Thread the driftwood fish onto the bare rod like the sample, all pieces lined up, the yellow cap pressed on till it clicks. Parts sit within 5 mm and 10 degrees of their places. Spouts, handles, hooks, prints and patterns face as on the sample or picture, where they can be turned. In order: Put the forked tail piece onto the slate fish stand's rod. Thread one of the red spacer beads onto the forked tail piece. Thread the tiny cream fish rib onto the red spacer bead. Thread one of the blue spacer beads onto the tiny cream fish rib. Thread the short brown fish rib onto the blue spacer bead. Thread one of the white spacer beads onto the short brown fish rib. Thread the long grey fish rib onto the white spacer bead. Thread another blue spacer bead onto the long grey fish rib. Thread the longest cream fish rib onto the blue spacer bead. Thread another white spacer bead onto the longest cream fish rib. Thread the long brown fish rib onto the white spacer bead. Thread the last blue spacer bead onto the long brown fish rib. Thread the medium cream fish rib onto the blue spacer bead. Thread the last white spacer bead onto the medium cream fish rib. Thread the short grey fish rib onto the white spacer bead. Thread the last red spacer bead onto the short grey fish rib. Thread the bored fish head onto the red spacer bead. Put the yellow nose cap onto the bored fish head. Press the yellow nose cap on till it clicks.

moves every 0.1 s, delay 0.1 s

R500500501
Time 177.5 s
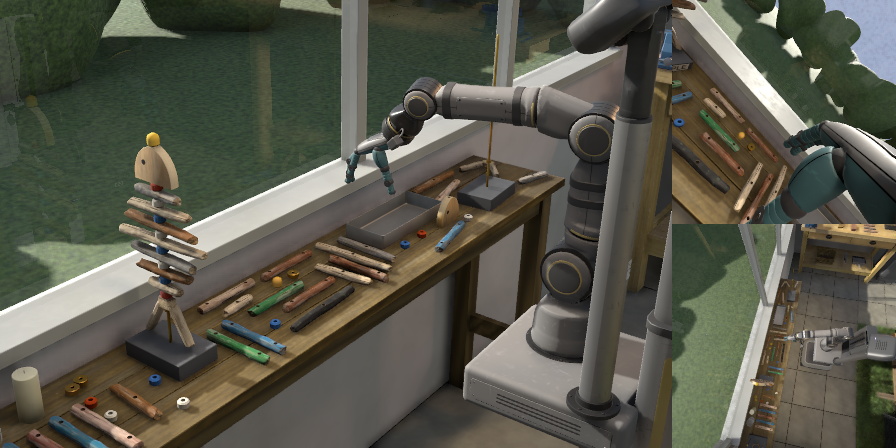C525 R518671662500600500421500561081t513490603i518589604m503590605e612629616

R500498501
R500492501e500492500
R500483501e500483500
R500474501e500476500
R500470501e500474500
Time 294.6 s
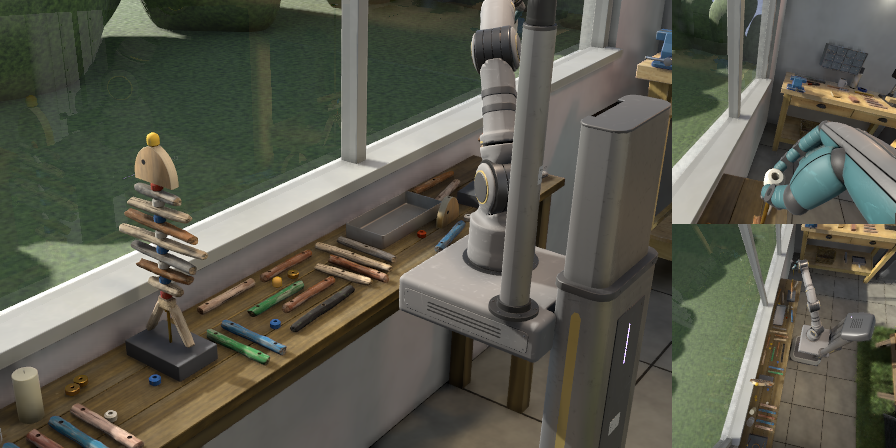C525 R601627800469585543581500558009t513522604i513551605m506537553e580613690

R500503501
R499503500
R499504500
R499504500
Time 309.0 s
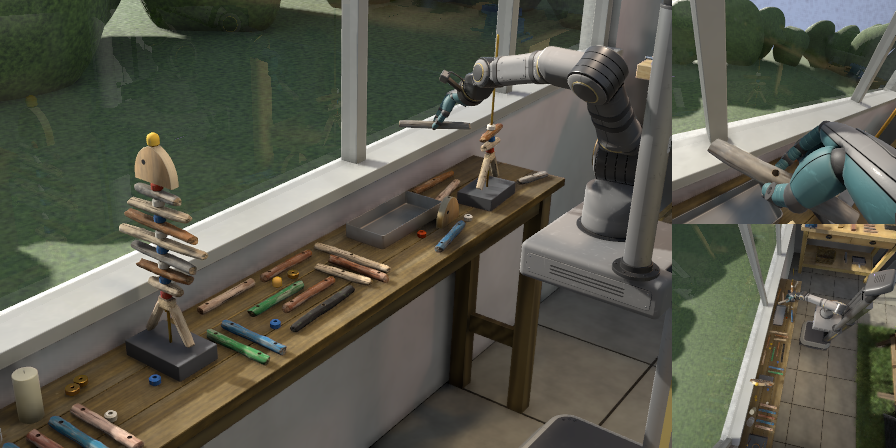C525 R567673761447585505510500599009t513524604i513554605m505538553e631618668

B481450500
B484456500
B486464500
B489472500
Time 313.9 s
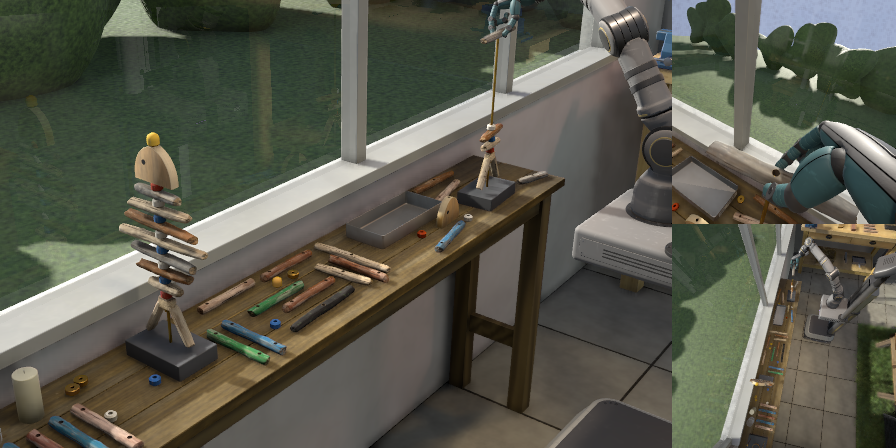C525 R601630801470585456418500557009t512524604i513554605m505538552e656614736

R500511501e496500496
R500525501e495499492
R500542500
R500554500
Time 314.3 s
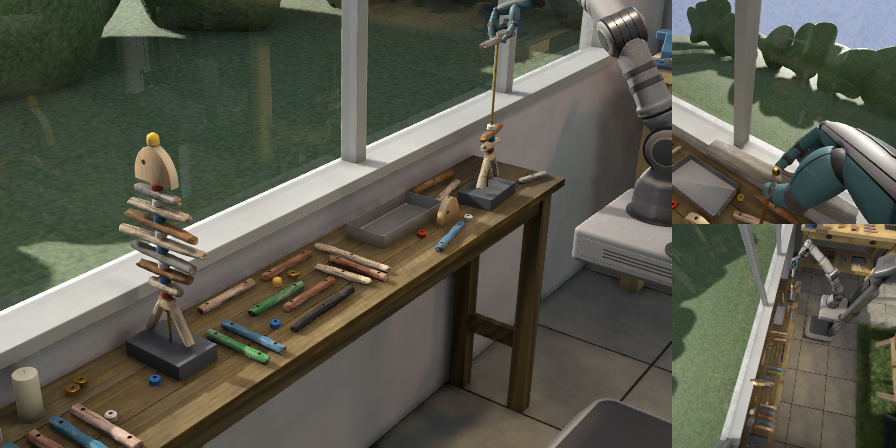C525 R601637801469585456418500557009t513525604i513554605m505538552e654614734

R500562500
R500566500
R500566500
R500566500e487509504
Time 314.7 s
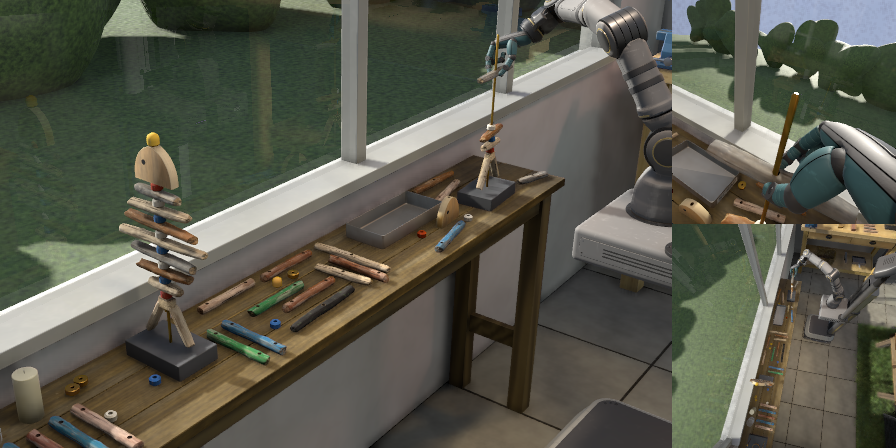C525 R601657801469584456418500557009t513525604i513554605m505538552e653614732

R500561501
R500554501
R501542501
R501531500
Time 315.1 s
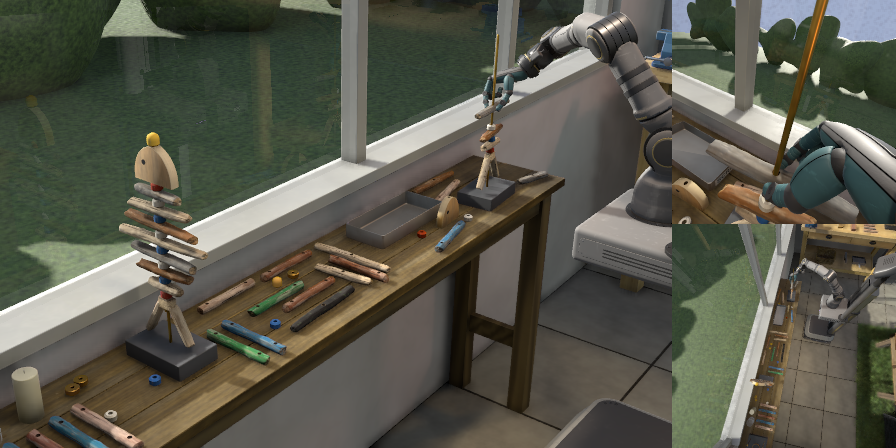C525 R601679801469585456418500557009t513524604i513554605m505538552e649617734

R500518500
hold
hold
hold
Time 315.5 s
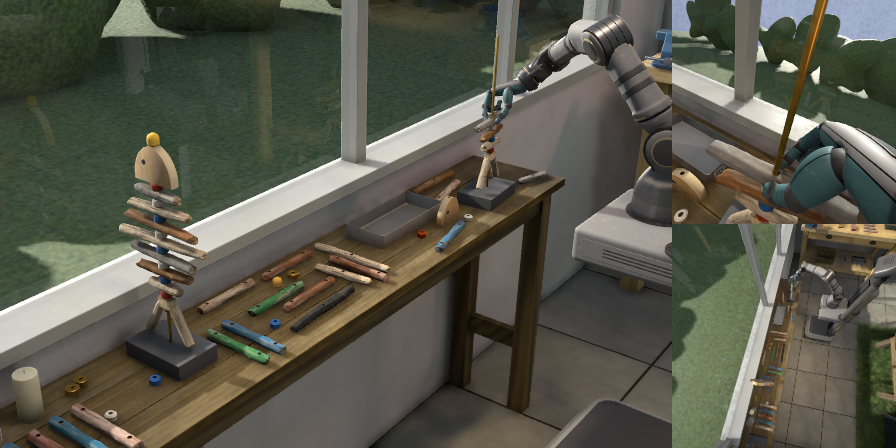C525 R601685801470585456418500557009t513525604i513554605m505538552e647619736

hold
hold
R500499500
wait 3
R500500500t501506499i501494499
R500501500t501500500i500499500
R500502500t500499500i500501500
Rt500499500i500501500
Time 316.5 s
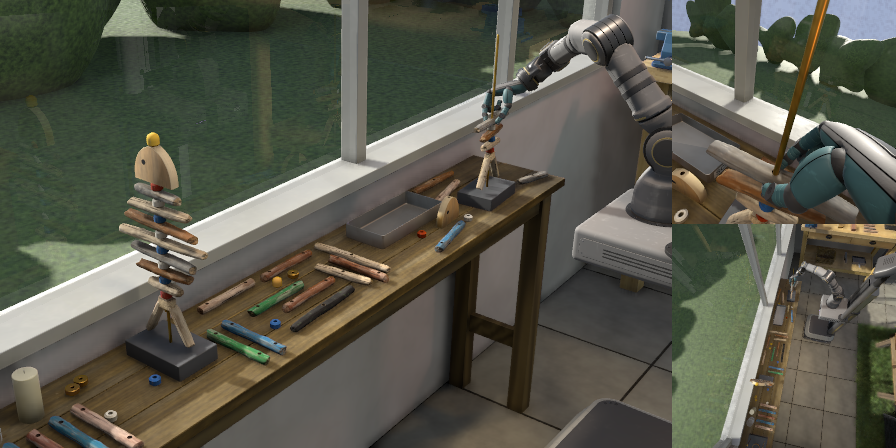C525 R601685801470585456418500557011t513523604i513556606m505538552e647619736

Rt500498500i500502500
R501498501t500497500i500503500
R505491507t500492500i500508499m500499504
R510482512m500500505
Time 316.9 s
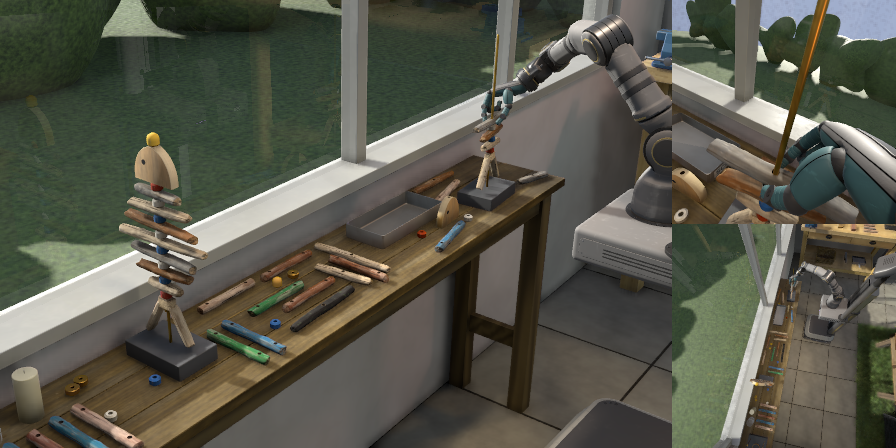C525 R601685801470585456418500557015t513521604i513558606m505538552e647619736

R518476513i500505500m500500506
R524475506500499500500m500500505
R530481490500498500500m500500504e514486489
R531490472500497500500m500500503e519480478
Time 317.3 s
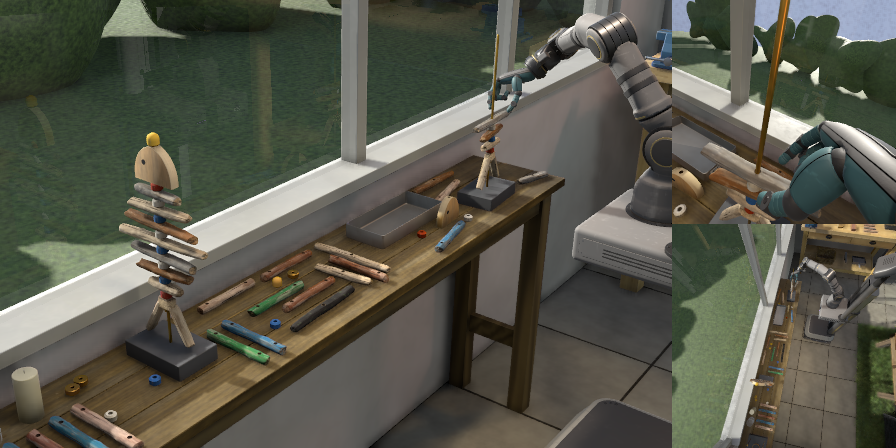C525 R608677804470585456418500557024t513515604i513565605m505537560e650618737

R521502456500495500500
R508510448500494500500
R490517446500493500500
R477521447499493499500
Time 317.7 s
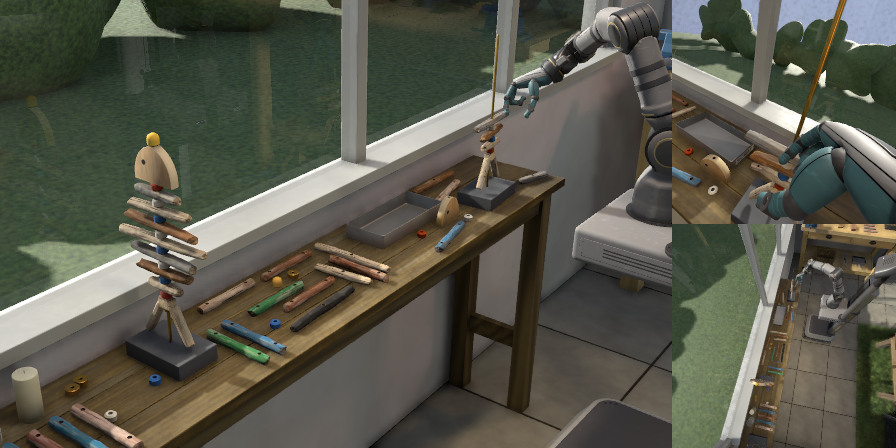C525 R614678789472585455415499552024t513514604i513565606m505537562e658611728

R467523450499493499500
R463523454500493499500
R462522459500494500500
R464519464500494500500
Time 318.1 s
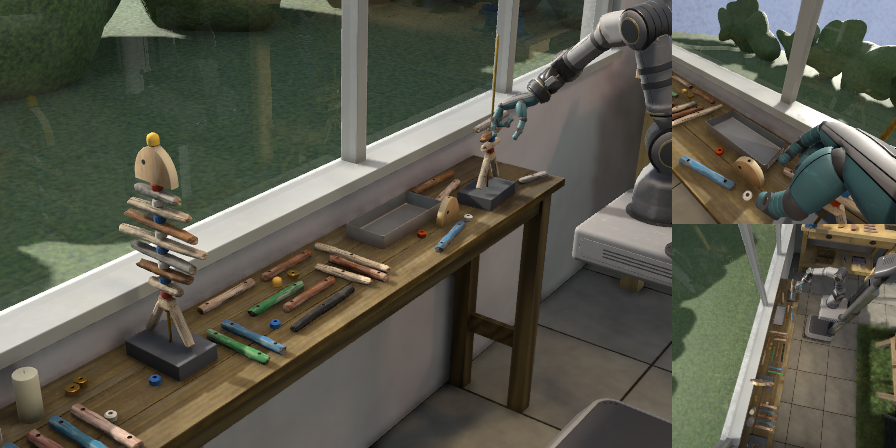C525 R603686771477585453411500545024t513514604i513565606m505537562e662608722

R470516472500495500500e486504494
R478511479e487504495
R487507488e491503496
Re497501499
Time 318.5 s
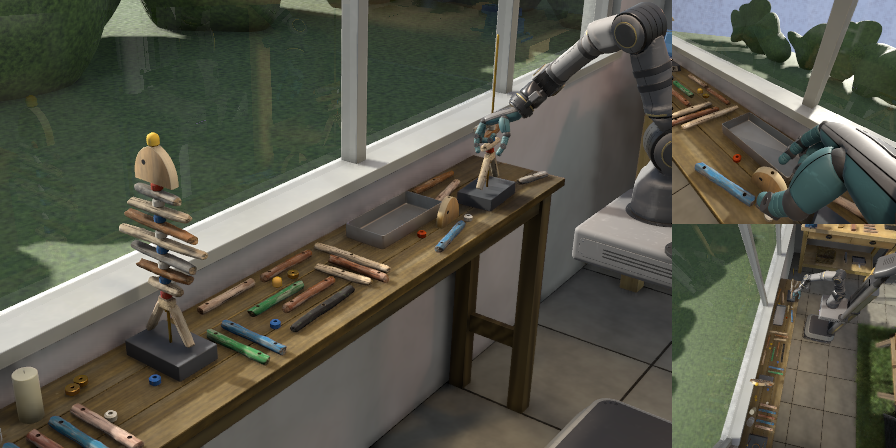C525 R592692761479585452408500540024t513514604i513565606m505537562e657609719

hold
hold
hold
B501503500
B502511500
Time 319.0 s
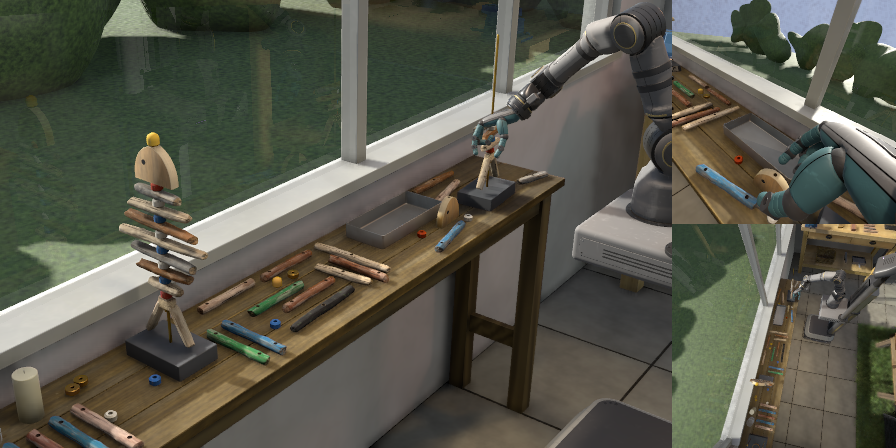C525 R592692761479585452408500540024t513514604i513565606m505537562e657609719

R500500500500499500500 B505522500
B508534500
B511545500
R498500500 B512554501
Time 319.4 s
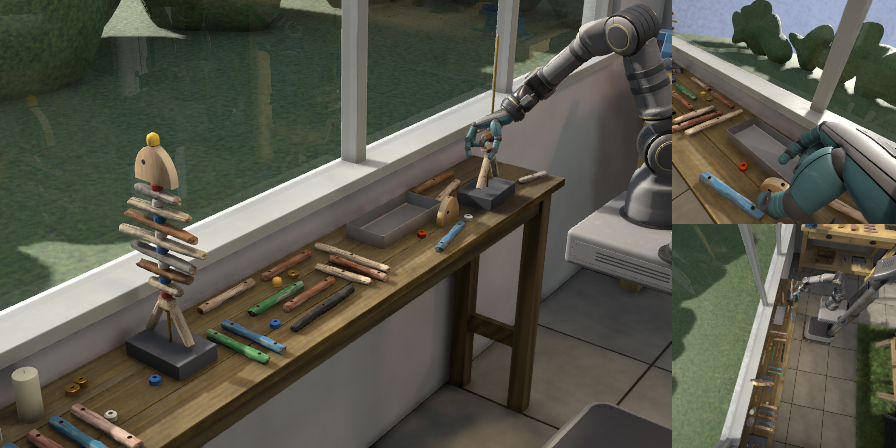C525 R585692756479585451408500539024t513514604i513565606m505537562e650609714

B513560501
B514563500
B515564500
B515563500
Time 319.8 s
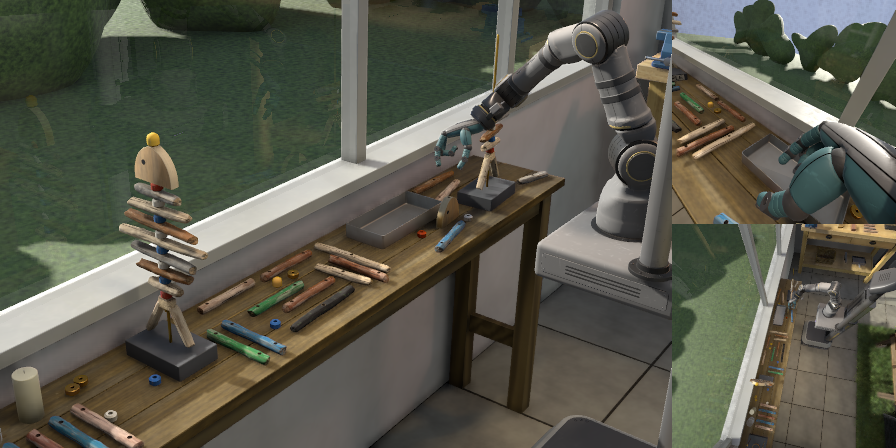C525 R565692740479585451408500539024t513514604i513565606m505537562e630609699

B514560501
B513555501
B511547500
B508537500
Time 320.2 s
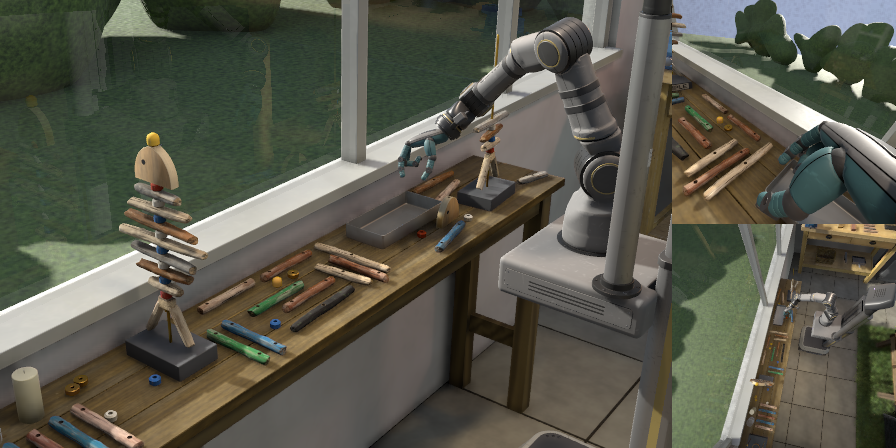C525 R543692724480585451408500539024t513514604i513565606m505537562e609609683

B506526500
B503514500
hold
hold
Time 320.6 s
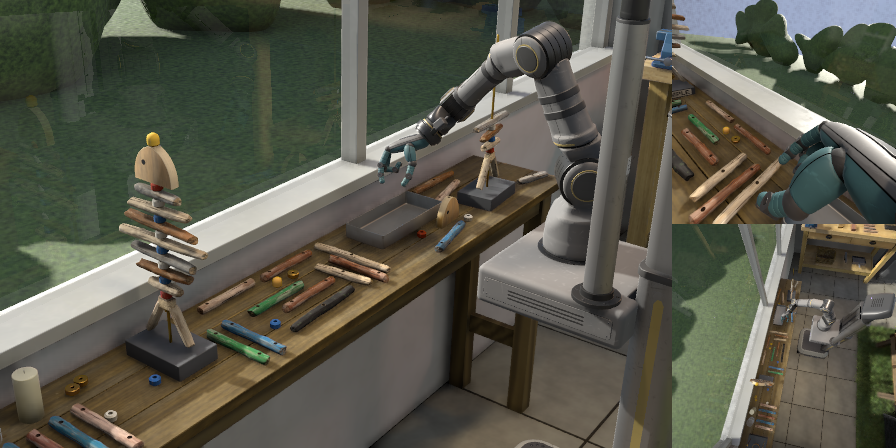C525 R533692717480585451408500539024t513514604i513565606m505537562e599609676

hold
hold
hold
hold
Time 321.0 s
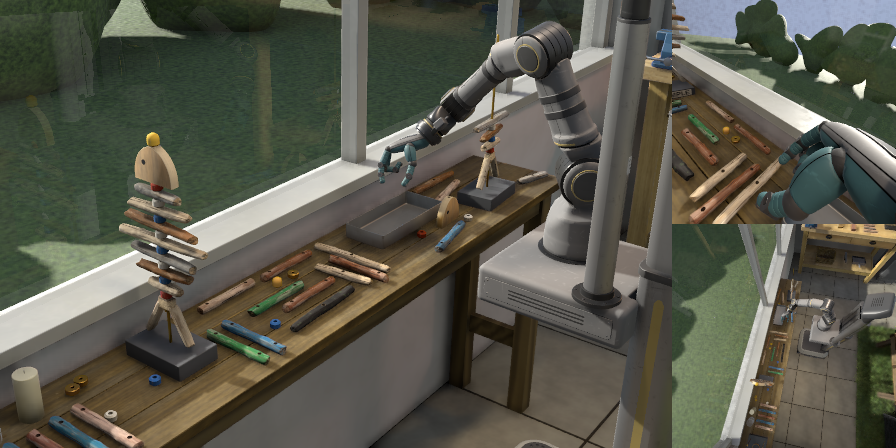C525 R534692717480585451408500539024t513514604i513565606m505537562e599609676

R492504493500499500500
R483509484500497500500
R470515473500495500500
R463519465500494500500
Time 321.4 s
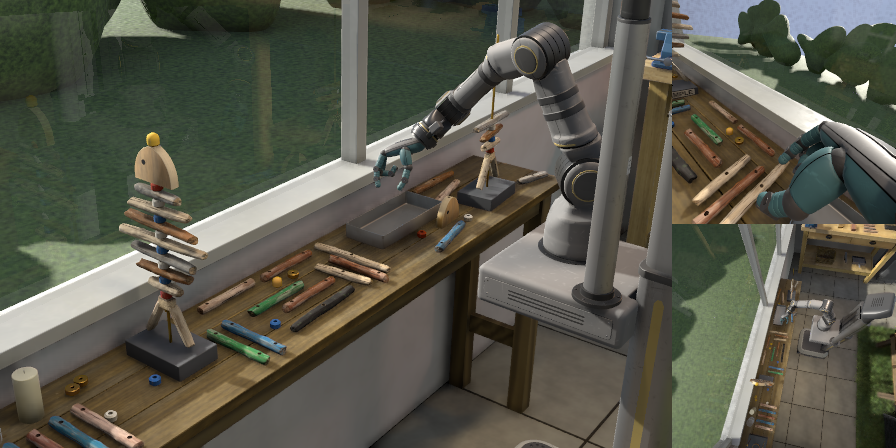C525 R529694712481585451407500536024t513514604i513565606m505537562e596610675

R458522460500494500500
R457523458500494500500
R457523457500493501500e471517488
R457524456500493501500
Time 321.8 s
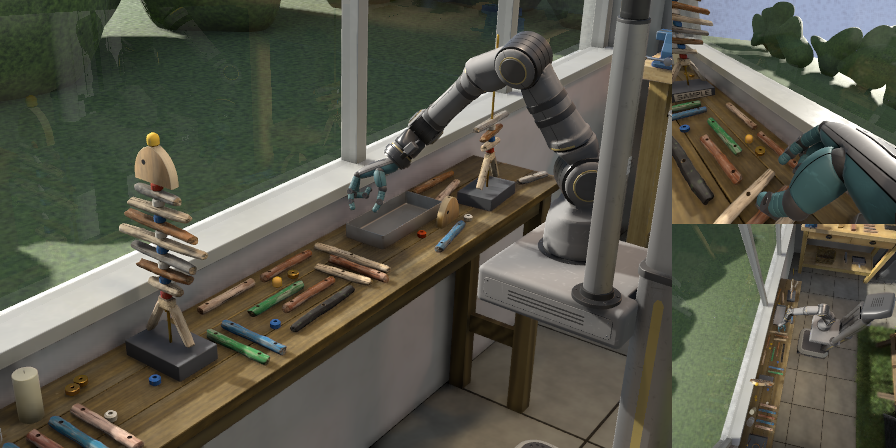C525 R513703697485585450404500528024t513514604i513565606m505537562e587615672

R458524455500493500500
R459524455500494500500
R460523454499494500500
R461523454499493501500
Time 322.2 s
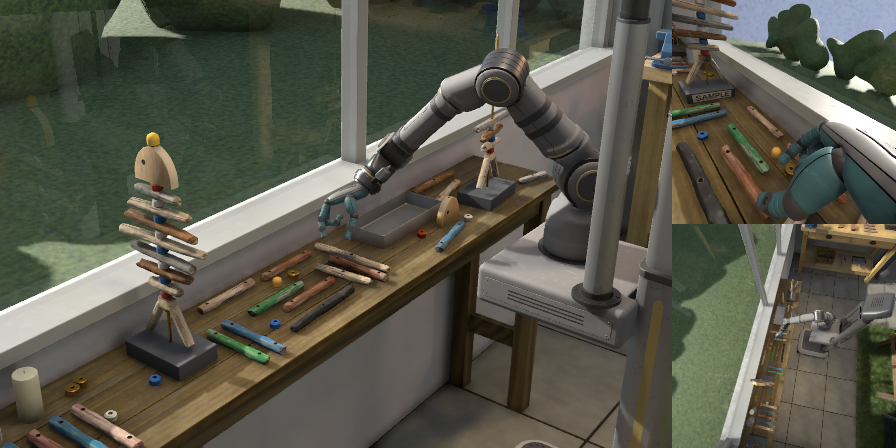C525 R500710683490585449402501521024t513514604i513565606m505537562e580620668

R462524453500493501500e476528486
R463524453500493501500e477530484
R464524452500494501500
R465524452500494501500
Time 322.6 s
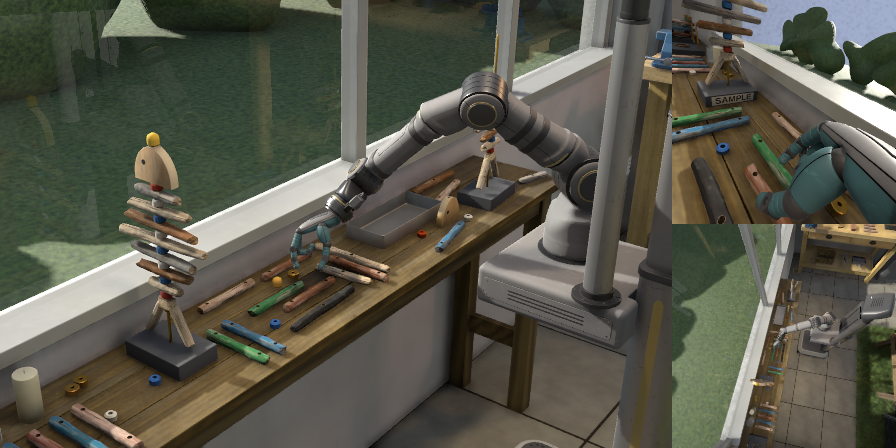C525 R486719666494585447401501512024t513514604i513565606m505537562e571630664

R468523454500495501500
R471522458
R478518467500498500500
R484513475
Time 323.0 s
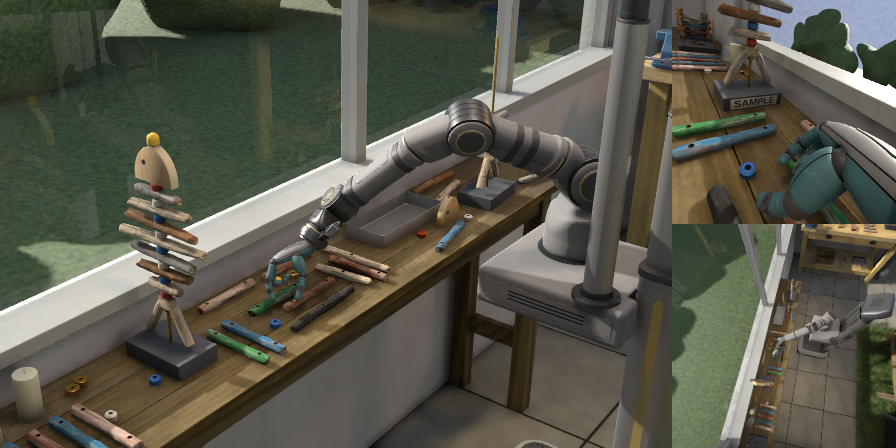C525 R474729648497585447400500506024t513514604i513565606m505537562e563644659

R492507487
R497502495
hold
R500499501
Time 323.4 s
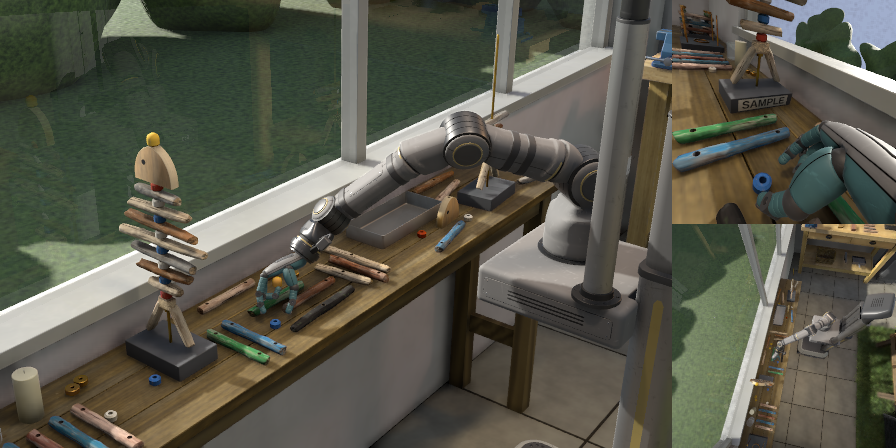C525 R472730645497585447400500506024t513514604i513565606m505537562e562647658

hold
R500501500t500502500i500497500
R500507496t500505500i500495500
R500513492i500494500
R500515491t500504500i500494500
R500511494t500503500i500494500
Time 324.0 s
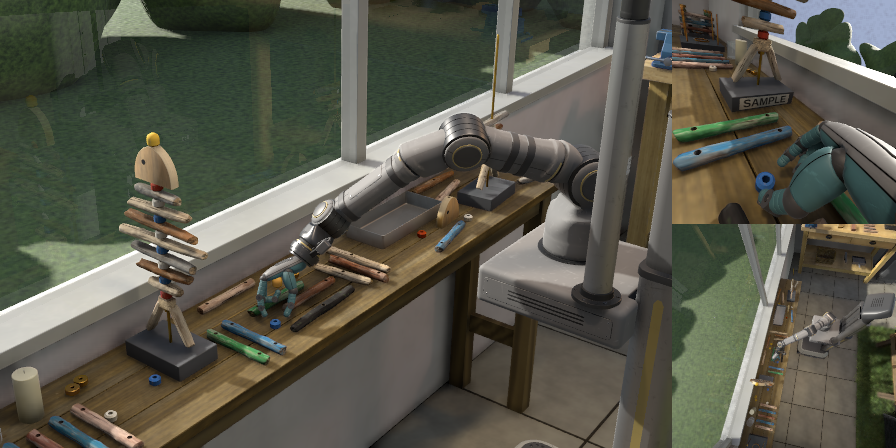C525 R472733643497585447400500506018t513518604i513560606m505537562e562649657

R500506497t500503500i500494500
Rt500503500i500494500
Rt499504500i500494500
Rt499501500
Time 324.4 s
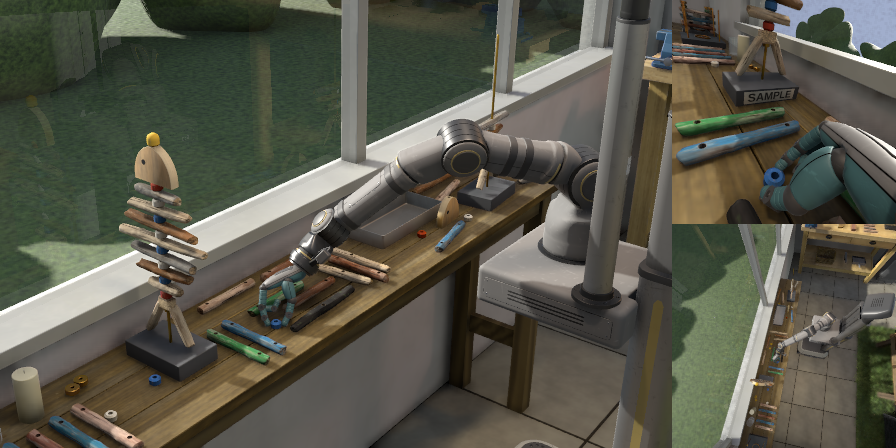C525 R471736641497585447400500506012t513521604i513553606m505537562e561651657

Rt500504499i501495498
Rt501509498i502491497m500500498
Rt501513496i502488495m500500497
hold
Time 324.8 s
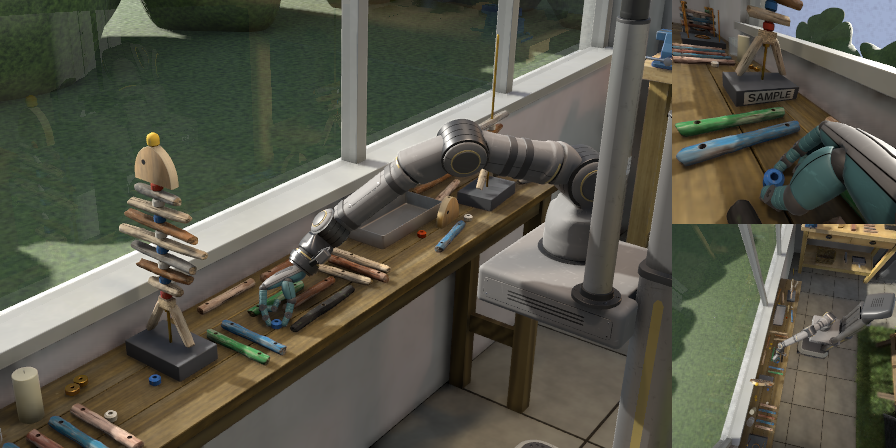C525 R471736641497585447400500506010t513521604i513551605m505537561e561651657

Rt501513497i501488496m500500497
R501497501i502488496
R501488501m500500497e503493495
R502477502
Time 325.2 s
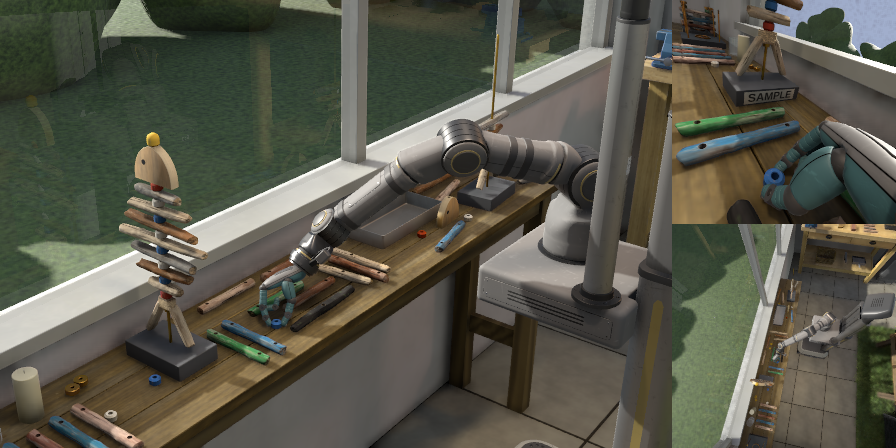C525 R471736641497585447400500506009t513522604i513551605m506537558e561651657

R507466508500501500500
R514460516500502500500m500500498
R523459527500505500500
R531460535500508500500
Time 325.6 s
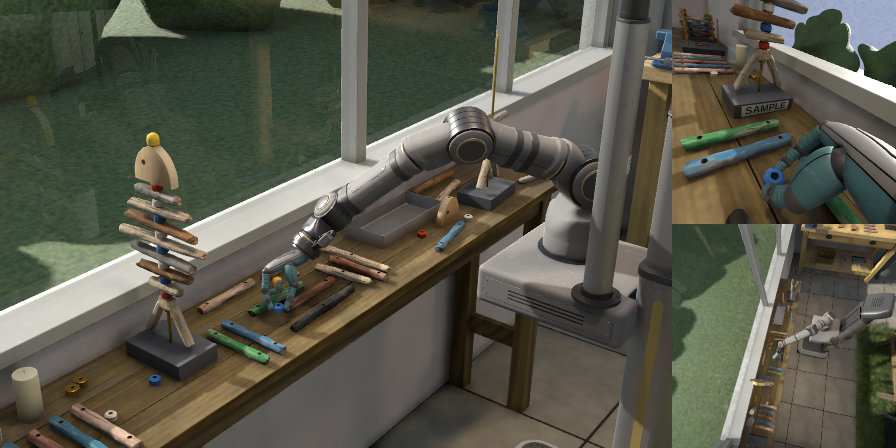C525 R473726644496585447400500507009t513523604i513551605m506537555e564642656

R536462540500512500500m500501498
R538464542500514500500e534457506
R539467543500516499500
R539468543500517499500
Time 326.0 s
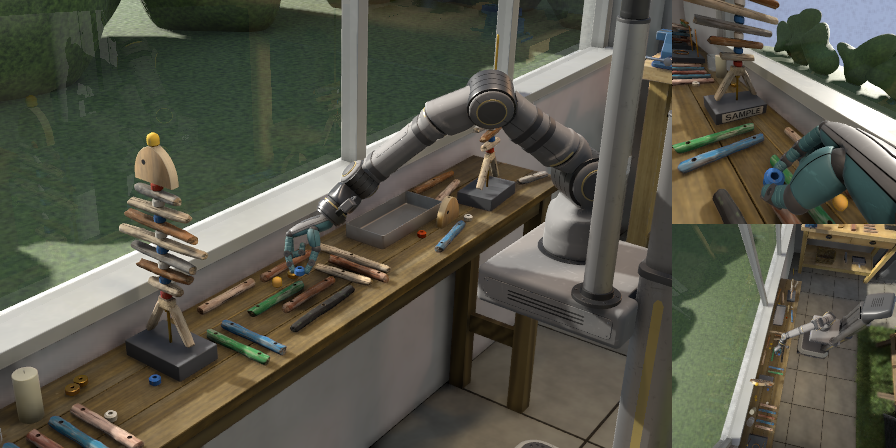C525 R485712657489585448402499520009t513523604i513551605m506538553e575626659

R540470545500518499500
R540471546500519500500
R541473546500519500500
R541474547500518500500
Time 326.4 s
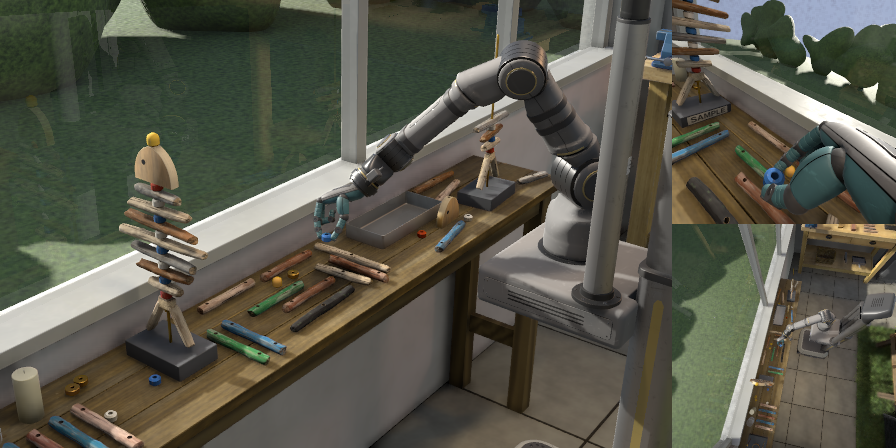C525 R500700674477585452410499543009t513523604i513551605m506538553e593611663

R541476547500518499500
R541479549500518499500
R541481550500519499500
R541483550500519500500
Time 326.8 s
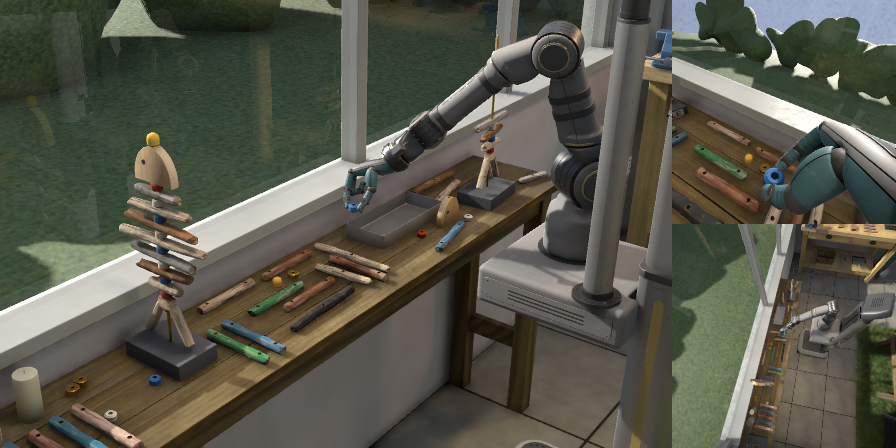C525 R513692688468585458420500560009t513523604i513551605m506538553e606606668

R540485550500518500500t502513497
R540488551500518500500
R540490551500518499500
R540491551500519499500
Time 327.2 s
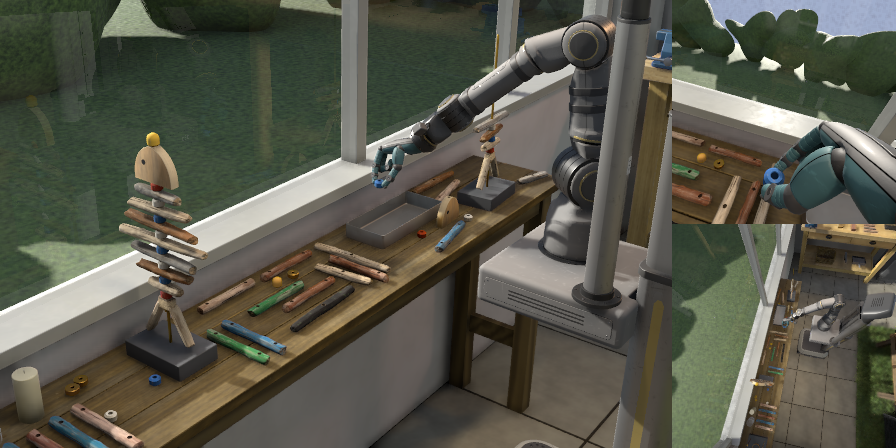C525 R529686709458584467438500578009t513523604i513551605m506538553e624604672

R540490551500519499500
R539488551500518500500
R539485550500518500500
R538481549500518500500
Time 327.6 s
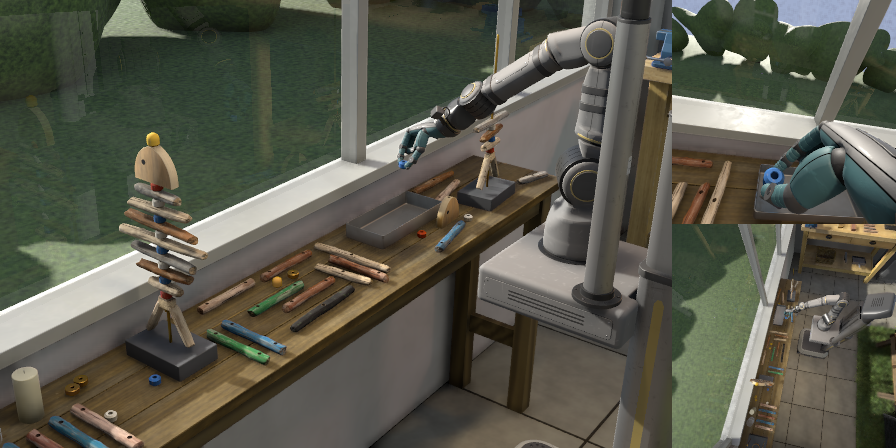C525 R543682727452584477457500590009t514523604i513551605m506538553e630604670

R537477548500519499500
R536474547500519499500
R536471546501519499500
R535469545501518500500
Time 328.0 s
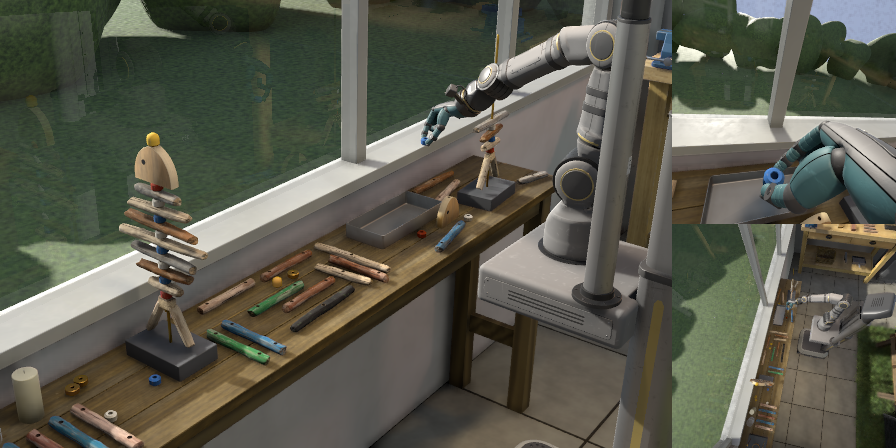C525 R555675742448585487476501597009t514523604i513551605m506538553e631604666

R534466543500518500500
R533464542500518500500
R532461541500519500500
R531460540500519500500
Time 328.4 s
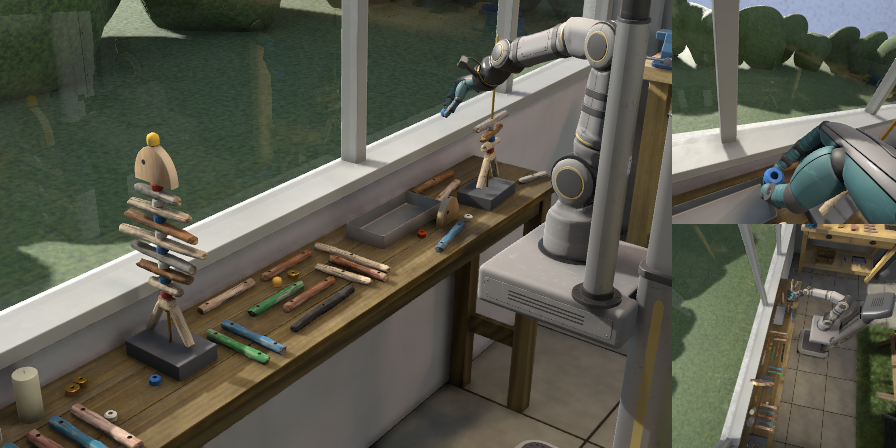C525 R568663757447585499498500600009t514523604i513551605m506538553e629604664

R531459540500518500500
R531460540500518500500
R531461540500518499500
R531461541500518499500
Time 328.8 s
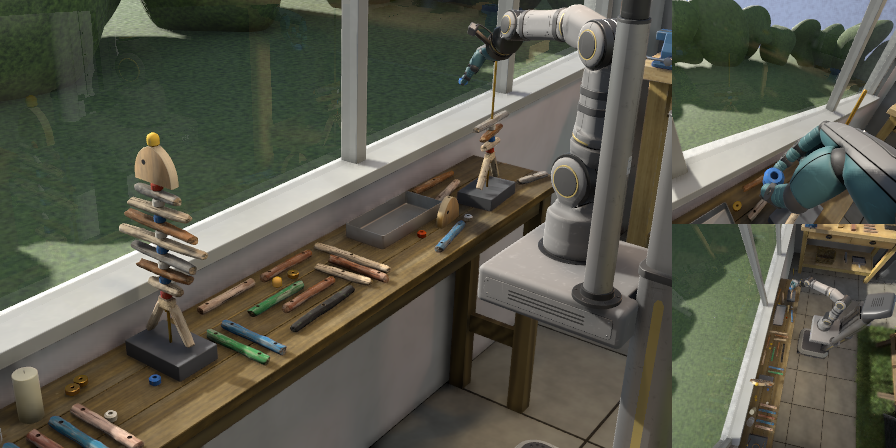C525 R579648772448585510520501598009t514523604i513551605m506538553e626604667

R532462542501517500500
R532464542501515500500
R532468540501511500500
R529473538500507500500
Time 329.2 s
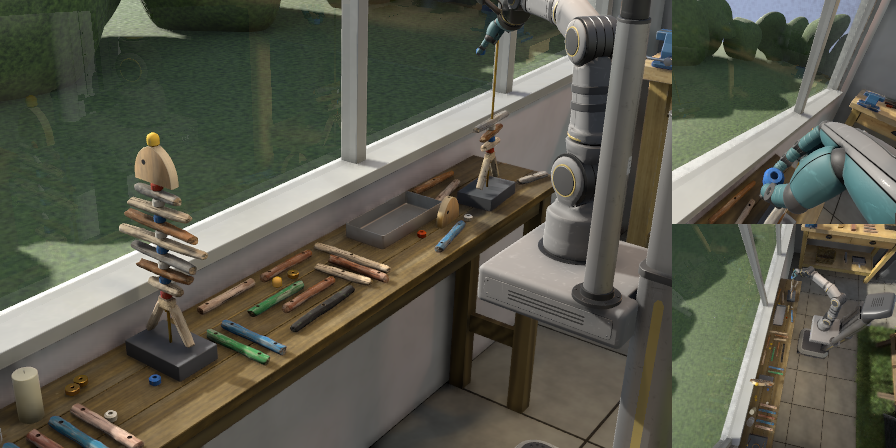C525 R592633788452585522542500591009t514523604i513551605m506538553e620605679

R524480531500504500500
R518487524
R511493514
hold
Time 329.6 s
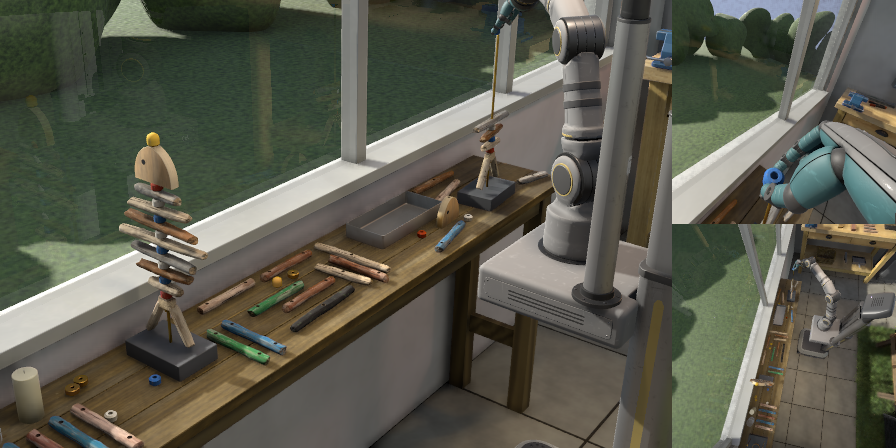C525 R600627798453585524547501589009t514523604i513551605m506538553e618607687

R501499501501500500500
hold
hold
R500502502
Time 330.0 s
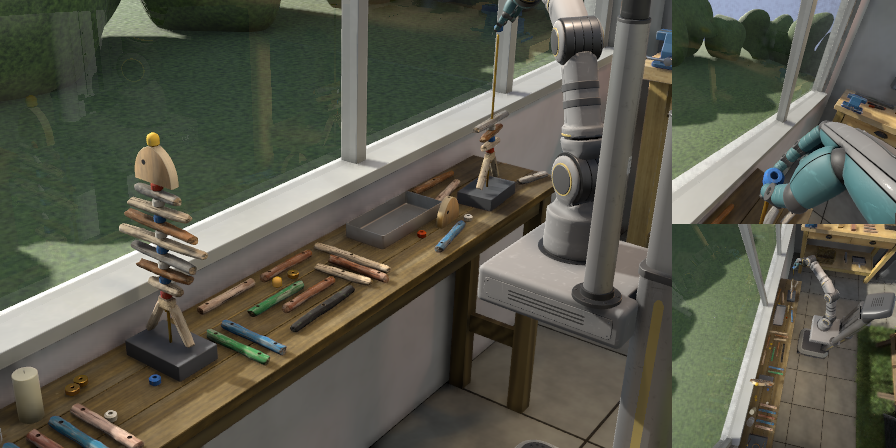C525 R602626800453585525547500588009t514523604i513551605m506538553e618607688

R500505503
R500506503
R500505502
R500505501
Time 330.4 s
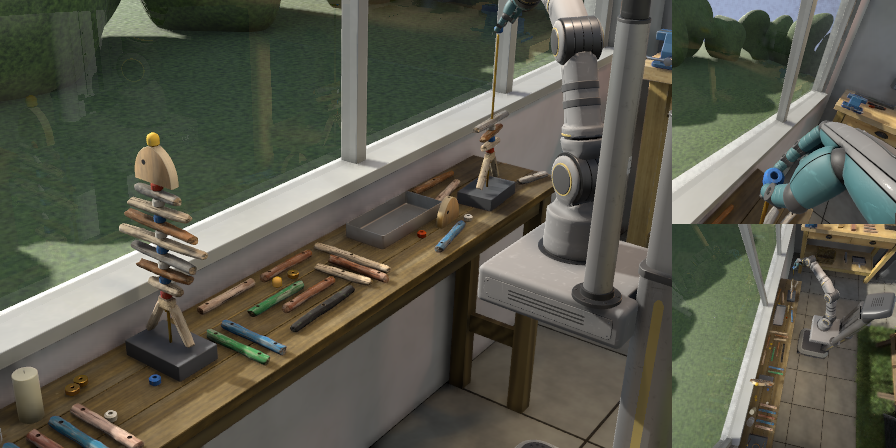C525 R602627800453585525547500588009t514523604i513551605m506538553e618607688

R500505500
R500505500
R500505500
hold
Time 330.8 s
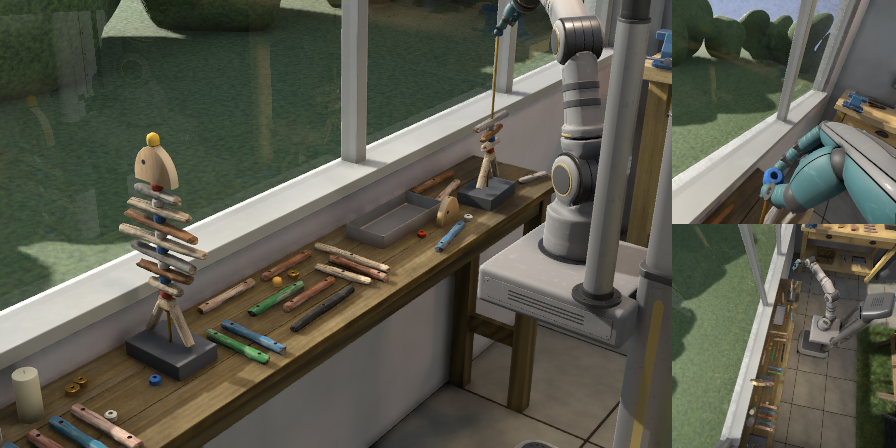C525 R602629800453585525547500588009t514523604i513551605m506538553e618607688

hold
hold
R499510500
R499523501
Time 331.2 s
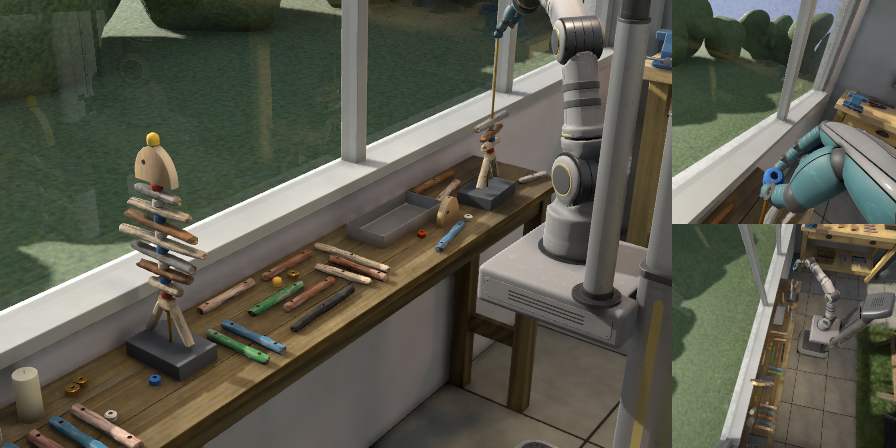C525 R602631800453585525547500588009t514523604i513551605m506538553e618607687

R499539501
R500550501
R500558500
R500562500
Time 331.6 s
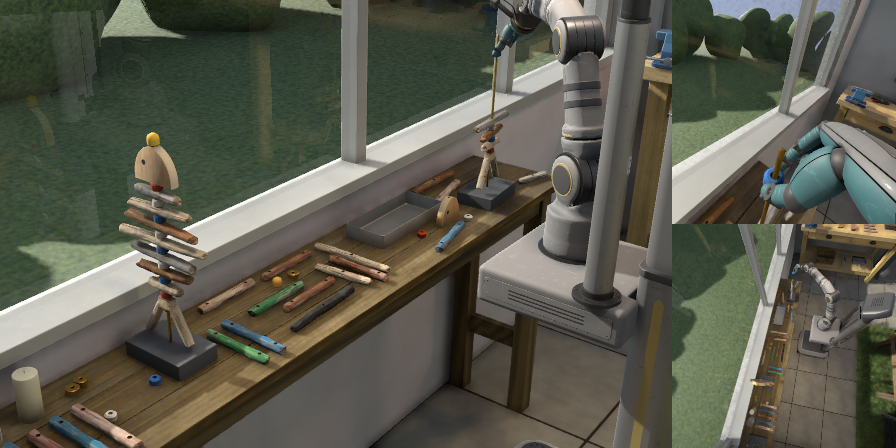C525 R602644800453585525546500589009t514523604i513551605m506538553e619607686

R500563500
R500562500
R500557500
R500550500
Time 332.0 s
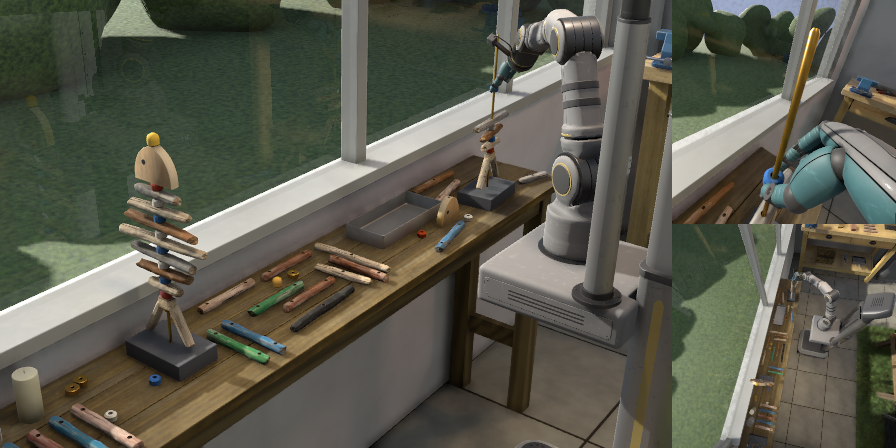C525 R602666800453585525546500589009t514523604i513551605m506538553e618607688

R500539500
R500528500
R500516500
hold
